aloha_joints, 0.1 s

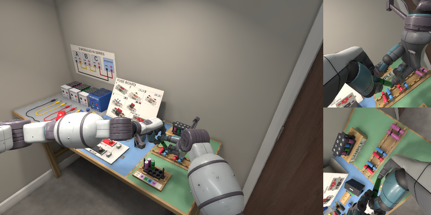R joints 54 30 -47 98 63 -71 129, 728 28 1030, 11 94 -32, 33 -34 -88, 42, tips 21 16 153, 21 100 155, 8 56 79. L joints 61 41 -65 116 11 -65 64, 720 50 1058, 42 -10 -90, -89 16 -43, 3, tips 21 -39 153, 24 -72 155, 9 -54 83. Torso joints 558. Base. Camera 144 -287 1622, 75 44 -50, 52 -85 4
[1.070, 0.712, -1.130, 2.023, 0.195, -1.137, 1.111, 0.03, 0.021, -0.039, 0.153, 0.024, -0.072, 0.155, 0.009, -0.054, 0.083, 0.942, 0.530, -0.815, 1.705, 1.102, -1.232, 2.258, 0.35, 0.021, 0.016, 0.153, 0.021, 0.100, 0.155, 0.008, 0.056, 0.079, 0.558, 0.000, 0.000, 0.000]

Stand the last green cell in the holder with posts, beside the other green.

[1.068, 0.713, -1.130, 2.026, 0.194, -1.138, 1.112, 0.00, 0.022, -0.050, 0.150, 0.026, -0.061, 0.151, 0.009, -0.054, 0.081, 0.940, 0.531, -0.816, 1.708, 1.100, -1.232, 2.260, 0.39, 0.021, 0.011, 0.153, 0.021, 0.105, 0.155, 0.008, 0.055, 0.081, 0.558, 0.000, 0.000, 0.000]
